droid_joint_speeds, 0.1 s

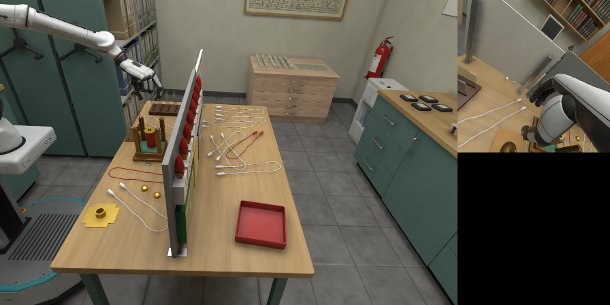R joints -30 12 102 -53 44 52, 653 259 205, 10 -2 -100, 99 -10 10, 64, tips 21 24 177, 34 109 178, 9 109 178, -14 57 93, -30 55 85. Torso joints 471. Base. Camera 993 -990 753, 5 82 -57, 100 -2 6

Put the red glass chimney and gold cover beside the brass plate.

[0.46, -0.11, -0.03, 0.52, 0.00, -0.70, 0.53, 0.000, 0.000, 0.000, 0.000, 0.000, 0.000, 0.000, 0.000, 0.000, 0.000, 0.000, 0.000, 0.000, 0.000, 0.000, 0.000, 0.000, 0.000, 0.00]
